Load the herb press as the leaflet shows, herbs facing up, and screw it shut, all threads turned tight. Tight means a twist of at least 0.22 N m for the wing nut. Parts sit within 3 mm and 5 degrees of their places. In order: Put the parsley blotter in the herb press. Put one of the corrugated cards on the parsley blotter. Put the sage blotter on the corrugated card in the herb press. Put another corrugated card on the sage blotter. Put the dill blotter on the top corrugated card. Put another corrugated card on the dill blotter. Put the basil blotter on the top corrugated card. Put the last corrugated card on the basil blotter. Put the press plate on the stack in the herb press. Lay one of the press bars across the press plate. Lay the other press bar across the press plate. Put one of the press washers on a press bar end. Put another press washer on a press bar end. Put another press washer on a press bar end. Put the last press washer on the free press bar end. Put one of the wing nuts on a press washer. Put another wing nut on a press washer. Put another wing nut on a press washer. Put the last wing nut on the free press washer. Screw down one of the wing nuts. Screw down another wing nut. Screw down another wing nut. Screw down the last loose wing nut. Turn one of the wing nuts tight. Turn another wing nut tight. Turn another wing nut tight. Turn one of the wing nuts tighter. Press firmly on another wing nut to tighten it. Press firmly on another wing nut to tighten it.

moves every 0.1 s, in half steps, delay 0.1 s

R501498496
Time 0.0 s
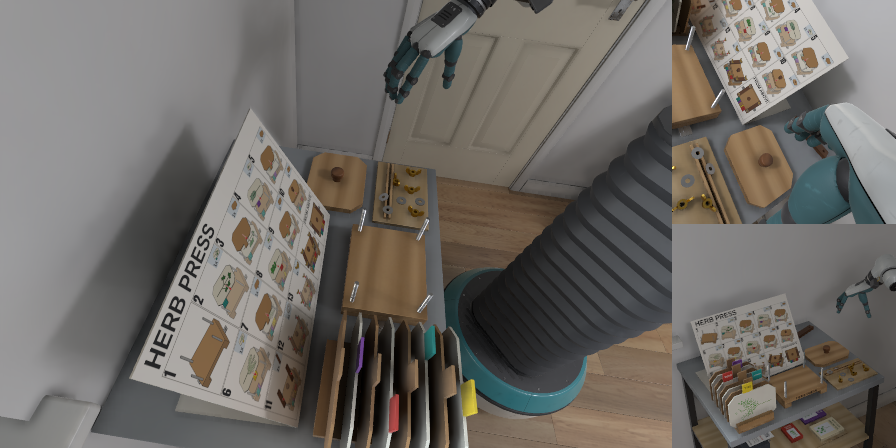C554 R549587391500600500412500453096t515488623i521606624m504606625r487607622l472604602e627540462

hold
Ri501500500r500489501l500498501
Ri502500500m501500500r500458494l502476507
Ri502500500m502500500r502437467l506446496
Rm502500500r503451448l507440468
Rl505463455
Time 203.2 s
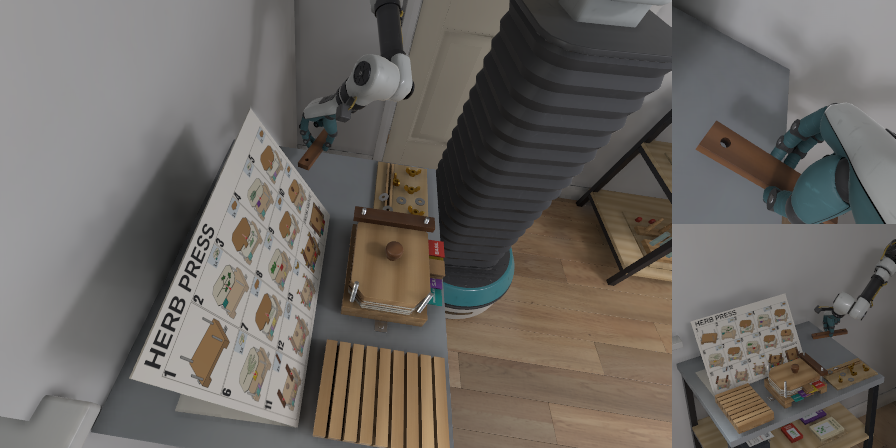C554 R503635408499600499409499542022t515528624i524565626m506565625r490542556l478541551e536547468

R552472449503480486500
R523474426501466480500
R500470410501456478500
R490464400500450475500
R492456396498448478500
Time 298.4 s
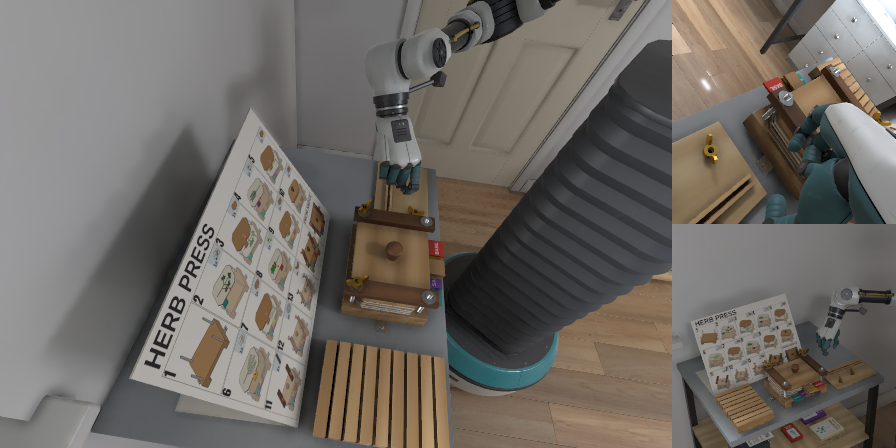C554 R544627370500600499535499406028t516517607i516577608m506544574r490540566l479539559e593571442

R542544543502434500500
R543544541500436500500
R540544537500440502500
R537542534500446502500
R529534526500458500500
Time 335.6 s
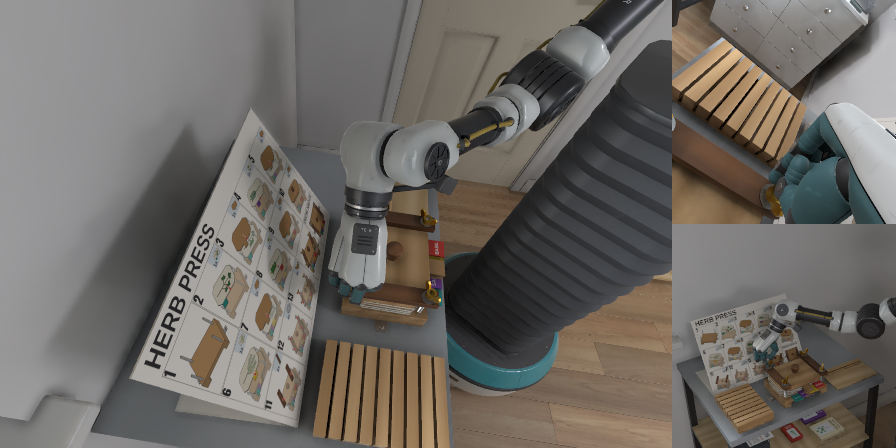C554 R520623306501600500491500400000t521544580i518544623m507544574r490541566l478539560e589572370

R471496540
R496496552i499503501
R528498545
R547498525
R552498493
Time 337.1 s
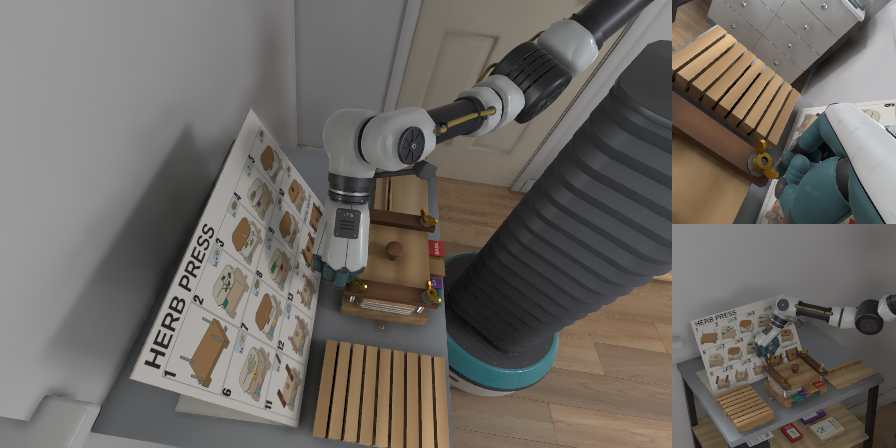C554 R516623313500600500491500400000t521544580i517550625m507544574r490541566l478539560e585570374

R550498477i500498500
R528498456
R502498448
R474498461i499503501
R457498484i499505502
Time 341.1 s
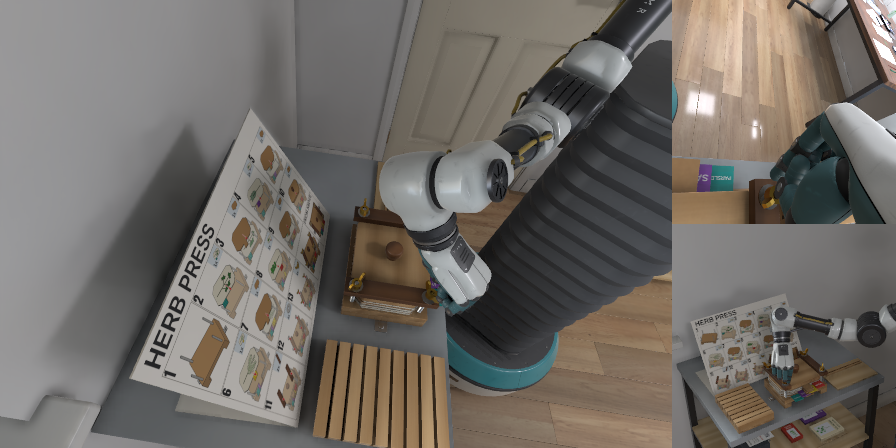C554 R554623305500600499582500442000t521544580i517548625m507544574r490541566l478539560e596573363

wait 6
R502496500
hold
hold
R491498482502500500500
R479500466
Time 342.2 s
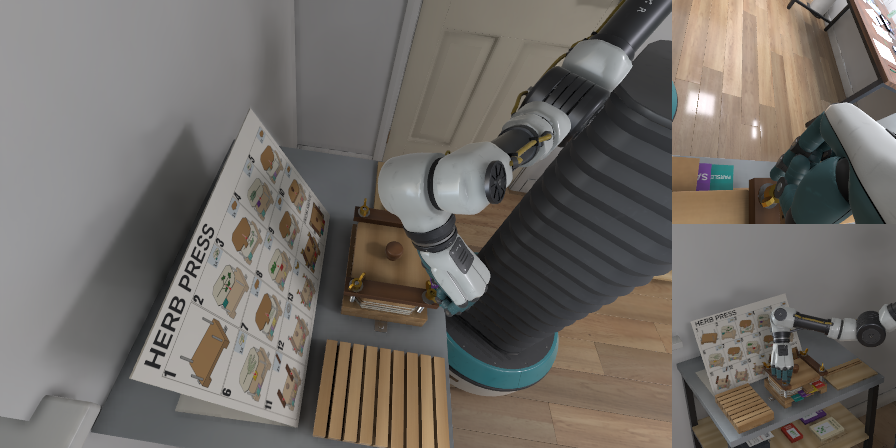C554 R554623305500600500582500442000t521544580i517548625m507544574r490541566l478539560e596573362

R465498474
R457496502
R466496531
R487496548
R518498547
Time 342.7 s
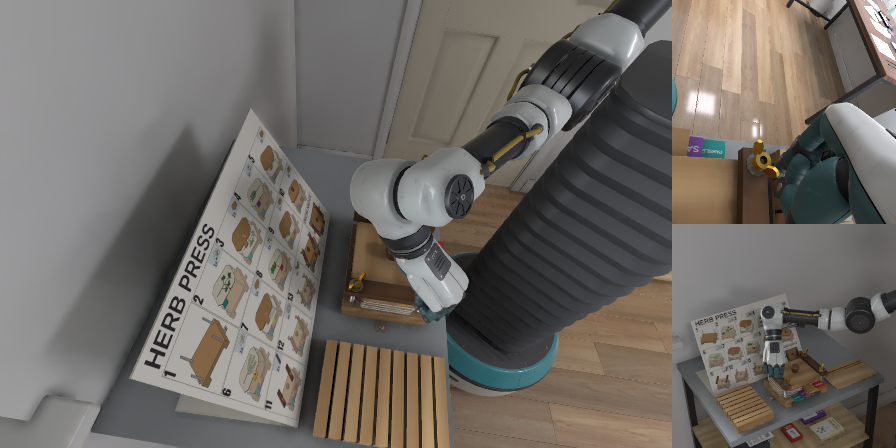C554 R545623304500600500582500443000t521544580i517552626m507544574r490541566l478539560e588561357

R544498535
R557500506i501497499
R552500479i500498499
R526500456i500500501
R498500449
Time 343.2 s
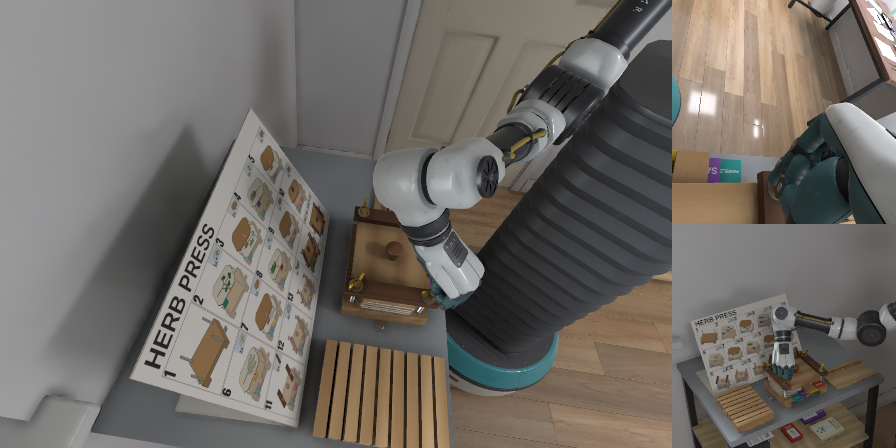C554 R553623307500600500582500442000t521544580i518541622m507544574r490541566l478539560e595573364

R470498464i499504502
R455498486i498508503
R460498520
R476496543i500502500
R506498550i500499500
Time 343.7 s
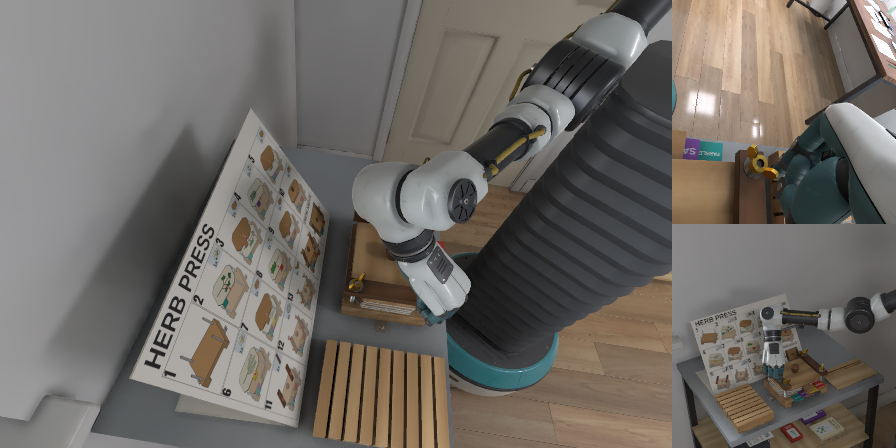C554 R546623303500600500582500443000t521544580i517551626m507544574r490541566l478539560e588561356

R535498541i500498499
R554498518i500498499
R558500492i500498500
R538500464i499503501
R512500450i499504501
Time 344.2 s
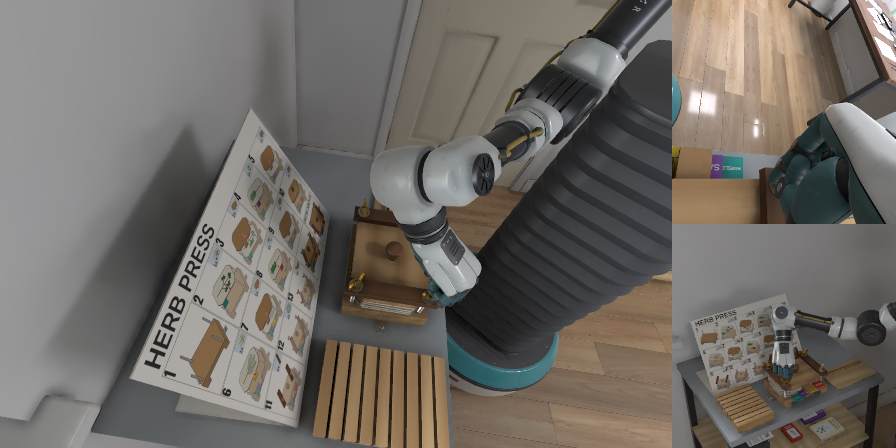C554 R553623308500600500582500442000t521544580i518544623m507544574r490541566l478539560e595573364

R481498455i499503501
R461498475i499506502
R456496507i499503501
R467496533i500502501
R494496549
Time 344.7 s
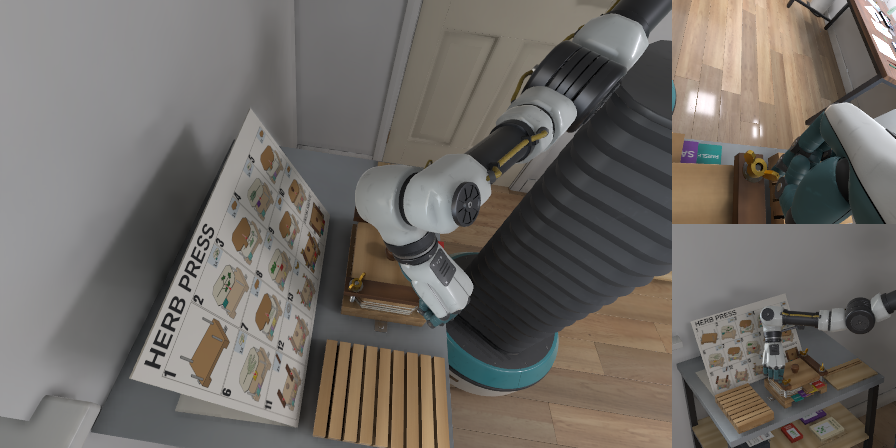C554 R546624302500600500582500443000t521544580i517550625m507544574r490541566l478539560e589561356

R522496548i500498499
R548498529i500498499
R561500504i500499500
R549500473i500499500
R526500454
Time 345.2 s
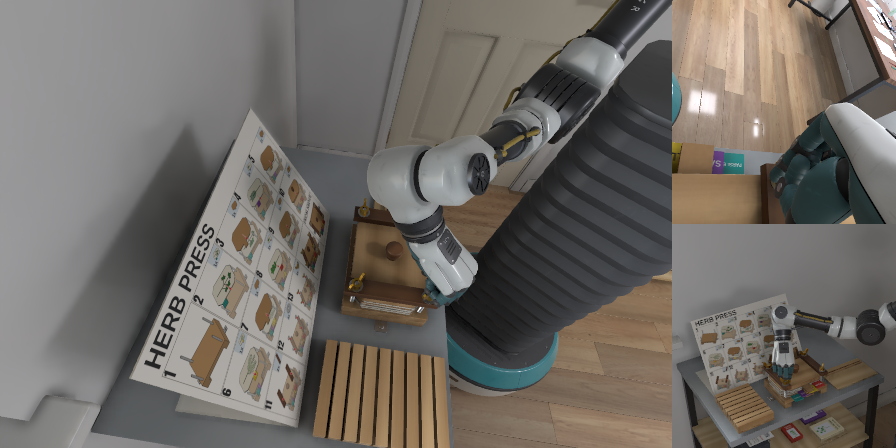C554 R552624309500600500582500442000t521544580i518546624m507544574r490541566l478539560e594573364

R492498451
R468498463i499504501
R457496492i499505501
R461496524i500501500
R484498545i499504501
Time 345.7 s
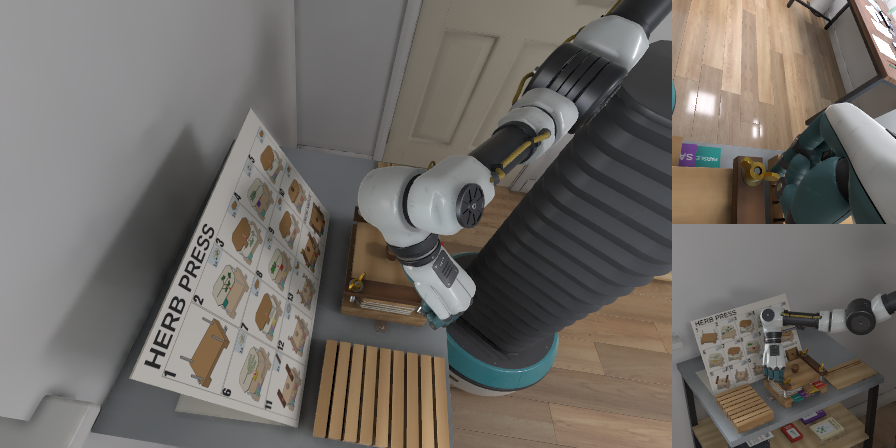C554 R547624302500600501582500443000t521544580i517551625m507544574r490541566l478539560e589562356

R510498549i500497499
R540498536i501494498
R560500518
R554498487i500497499
R539500466i499504501
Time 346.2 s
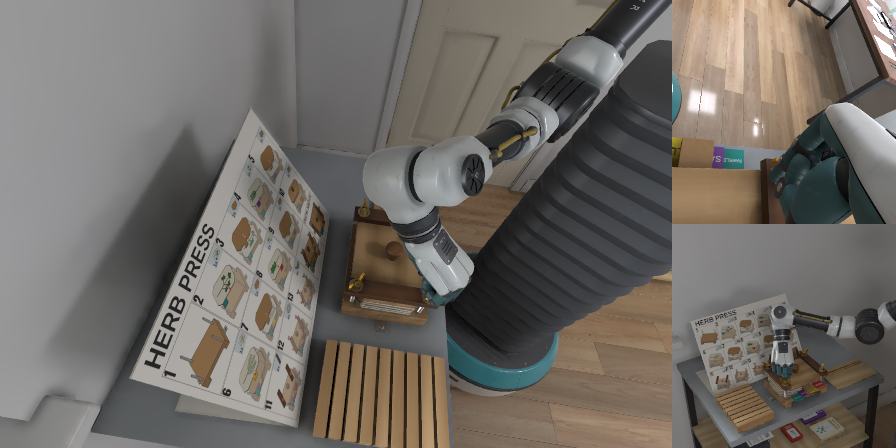C554 R551624309499600500582500442000t521544580i518544623m507544574r490541566l478539560e593572364

R520500466i499503501
Ri499503501
Ri500499500
Ri500502501
Ri500501501
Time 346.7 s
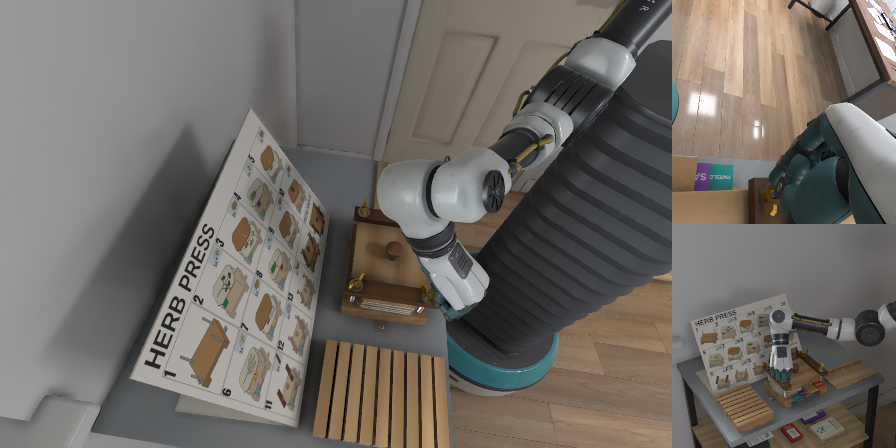C554 R554624304500600500582500443000t521544580i518543622m507544574r490541566l478539560e595572361

Ri500499500
R503498495
R500500492i500497499
R498500490
R496500491i500499499
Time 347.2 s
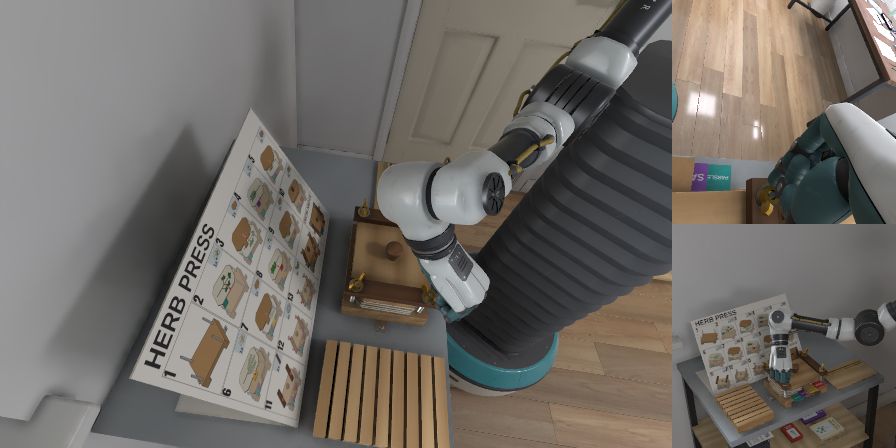C554 R554624303500600500582500442000t521544580i518541622m507544574r490541566l478539560e595571360

R494498491
R492498492i500501500
R492498492
R492496494
R490496494500502500500i500499500
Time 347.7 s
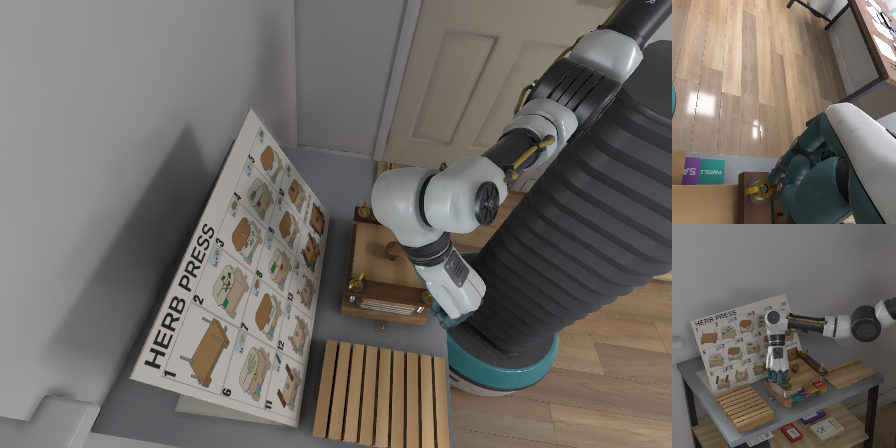C554 R552625301500600500582500442000t521544580i518542622m507544574r490541566l478539560e593567358

R489496497500510500500i500498499
R489496499500520502500i500497498
R490496502499530502500i501496498
R491496504498536500500
R489496507500538500500
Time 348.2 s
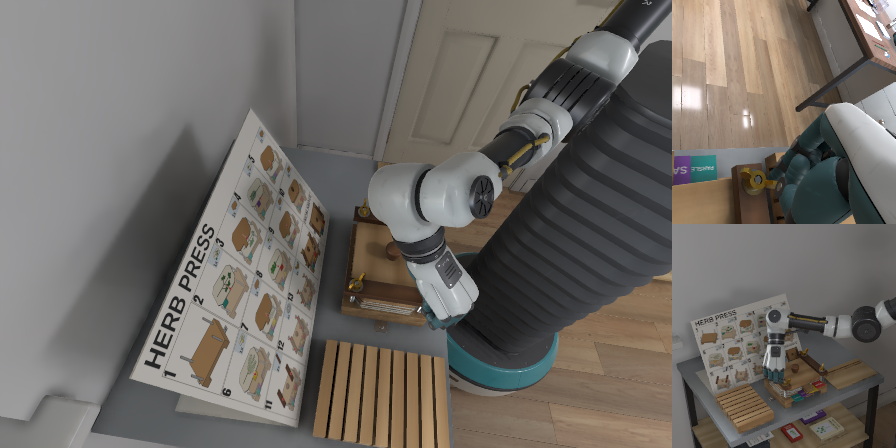C554 R549625301500600500572500430000t521544580i518543622m507544574r490541566l478539560e593568359

R489496507500538500500i501495498
R492498508500538500500
R492498510500538500500i501494497
R495498512500538500500i500494497
R495498512500540502500i500491496
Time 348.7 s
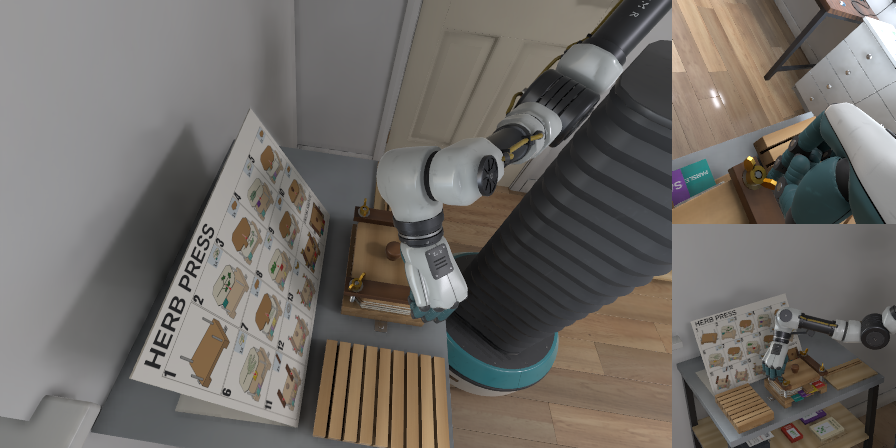C554 R547625302500600500545500411000t521544580i520542622m507544574r490541566l478539560e597577367

R495496514502538501500i500494497
R498496515502538500500
R499498515500538500500
R501498514500538500500i501494497
R503498514500538500500
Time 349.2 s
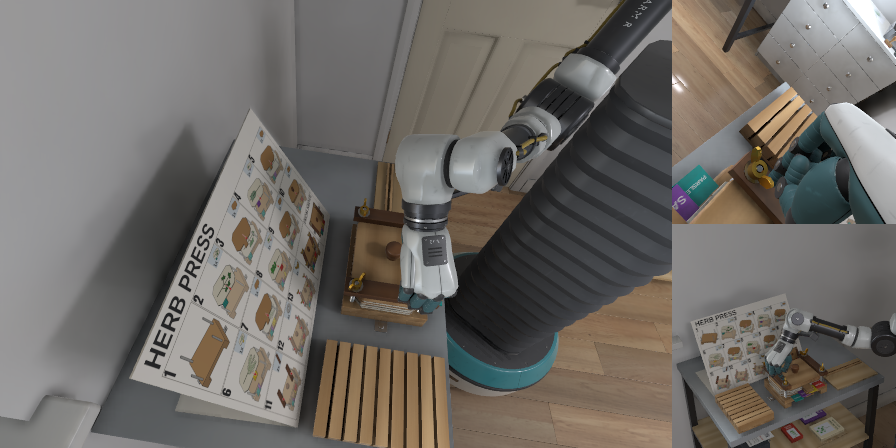C554 R545625305500600500513500401000t521544580i519540621m507544574r490541566l478539560e603584373

R506498515500540500500i501495498
R510500514502540500500
R512500516502536500500i501494497
R514502515502528500500i501495497
R516504515502518500500i501494497
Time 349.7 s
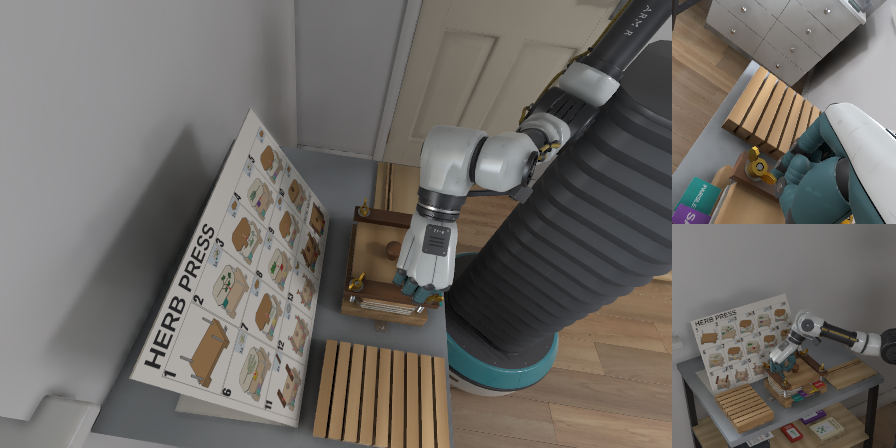C554 R545624307500600499480499402000t521544580i517546624m507544574r490541566l478539560e611589377

R517504512502510500500i502490496
R519504512
R502496500500498500500i503485494
Ri501487494
Ri500486494
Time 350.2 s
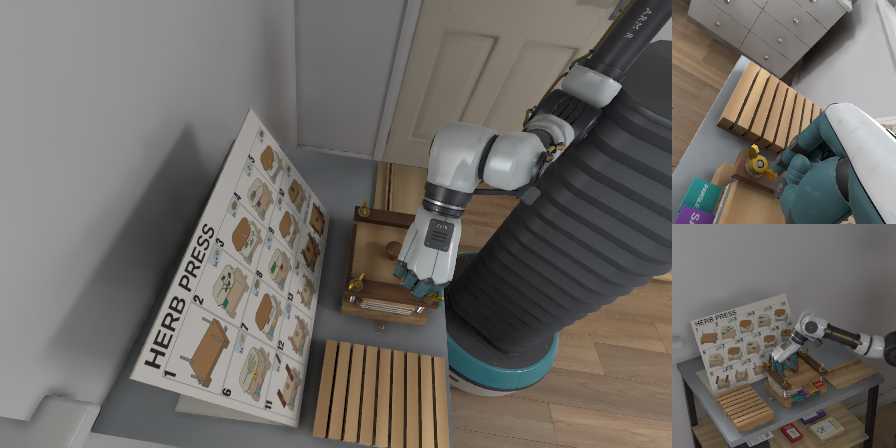C554 R545623308499600499474498403000t521544580i520549625m507544574r490541566l478539560e614590378

Ri500488495
Ri502490496
Ri502487494
R507500504i503486494
R512502505
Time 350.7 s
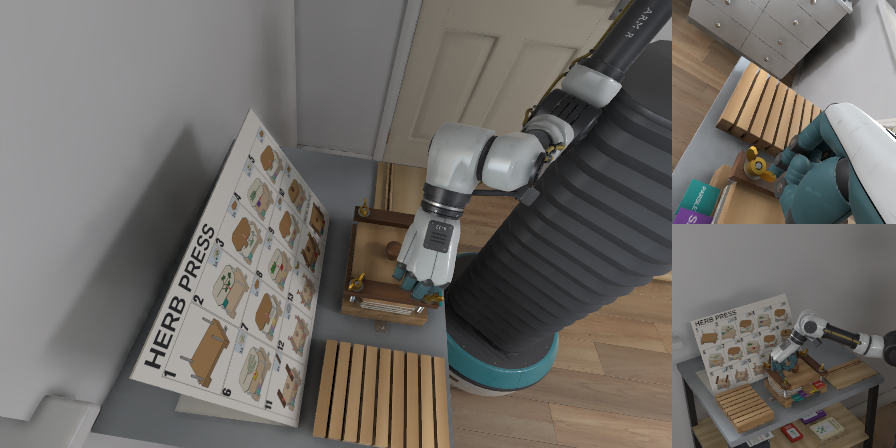C554 R545623308498600498474498403000t521544580i522548625m507544574r490541566l478539560e613590377

R516504508503500497500i499487494
R515508511i503487494
R515508513505500497500
R520508514
R522508515i503485494
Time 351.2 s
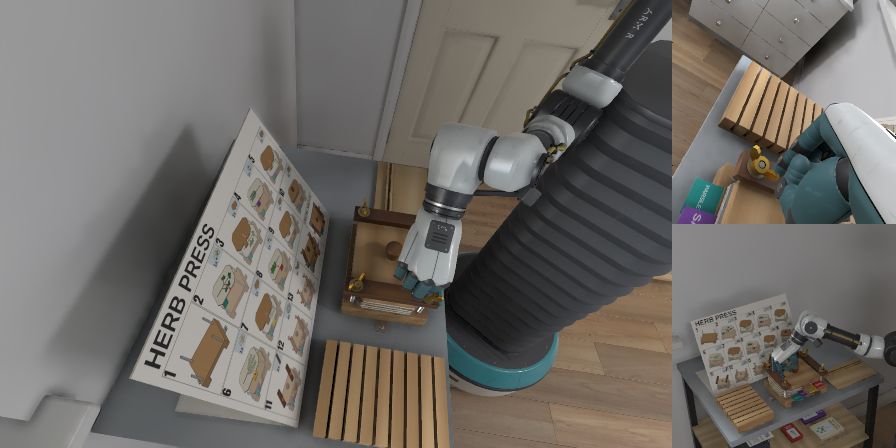C554 R546623308499600500473499404000t521544580i517551625m507544574r490541566l478539560e614590377

R526510512i503485494
R530510511i502485494
R531510509
R531510507
R528510503
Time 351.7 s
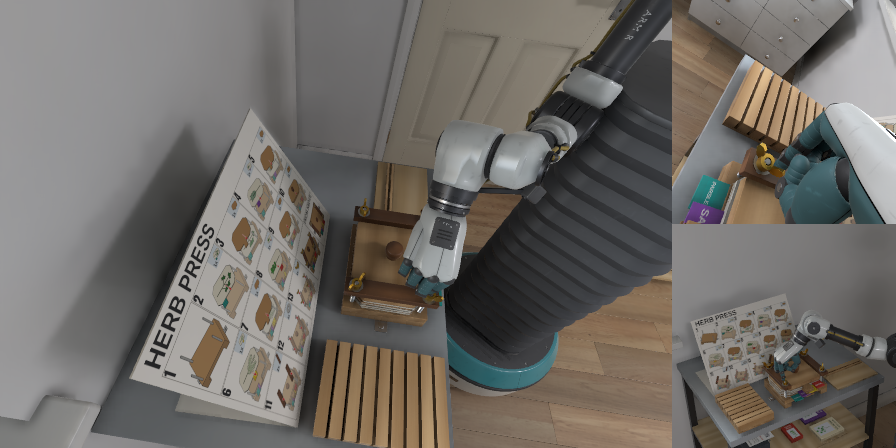C554 R548623309498600500473499404000t521544580i515559627m507544574r490541566l478539560e616591378

hold
R524510504
Ri504478492
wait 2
R516510517
R511510528i504477492
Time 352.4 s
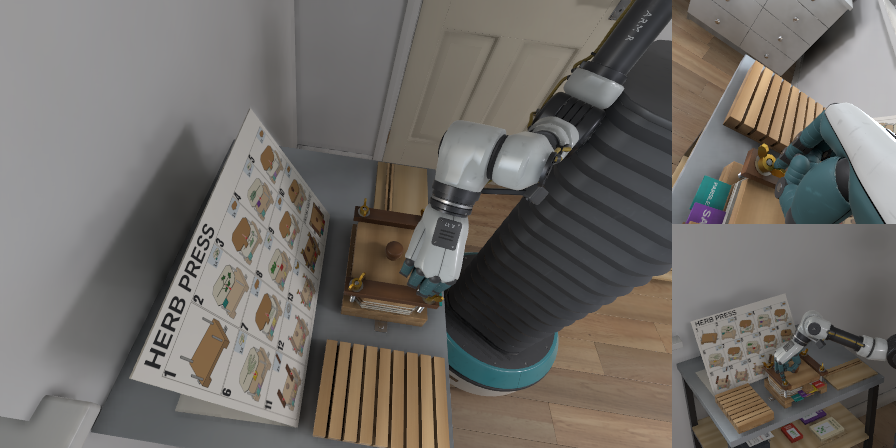C554 R548623309498600500473499404000t521544580i515560627m507544574r490541566l478539560e617592378

R511510528i504477492
R512510524i504474492
Ri504473492
hold
hold
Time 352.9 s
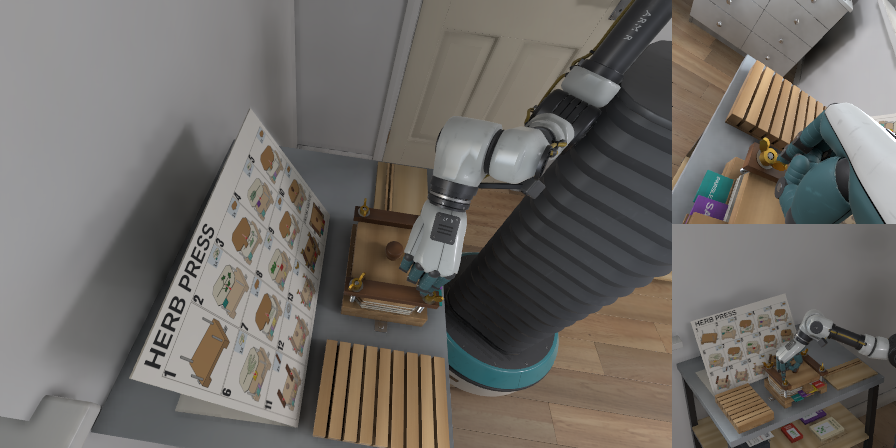C554 R548623311499600499473498404000t521544580i514566628m507544574r490541566l478539560e616592381

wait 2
R515512519
R517512520
R517512520
R517512520
Ri505469491
